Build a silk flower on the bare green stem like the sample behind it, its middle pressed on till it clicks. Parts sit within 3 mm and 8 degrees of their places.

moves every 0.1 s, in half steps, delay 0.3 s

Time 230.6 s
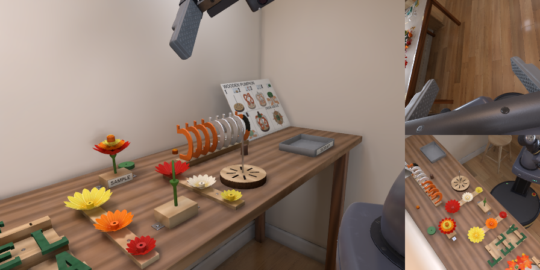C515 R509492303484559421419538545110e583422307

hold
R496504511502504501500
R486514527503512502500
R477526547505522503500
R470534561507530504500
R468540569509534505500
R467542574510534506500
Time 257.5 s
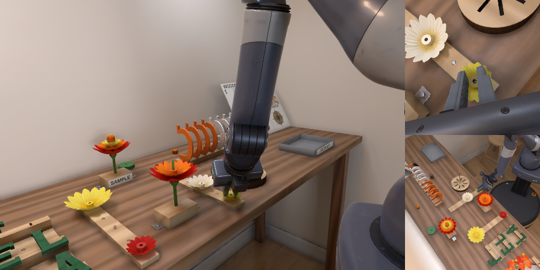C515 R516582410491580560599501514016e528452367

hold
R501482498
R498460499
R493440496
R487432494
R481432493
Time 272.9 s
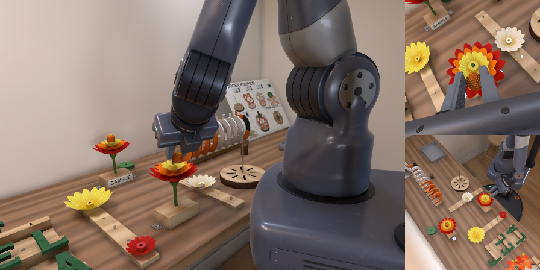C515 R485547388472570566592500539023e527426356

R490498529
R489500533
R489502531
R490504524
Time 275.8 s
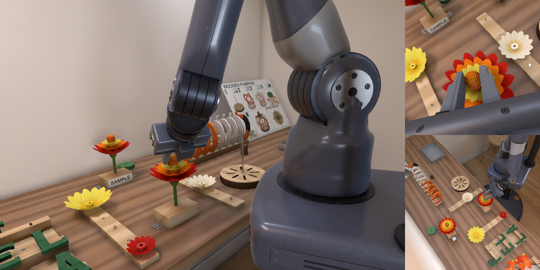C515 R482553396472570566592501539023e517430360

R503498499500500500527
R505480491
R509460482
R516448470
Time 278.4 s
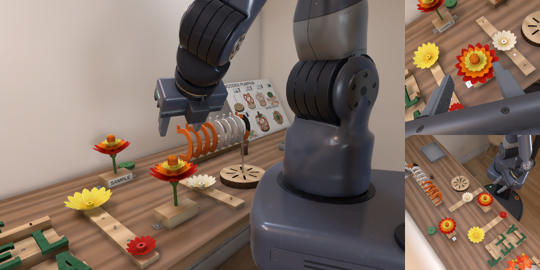C515 R489532379472570566592501539060e550422361

hold
hold
hold
hold
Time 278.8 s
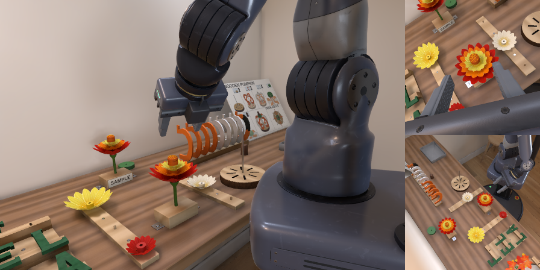C515 R489532379472570566592501539060e550422361

done
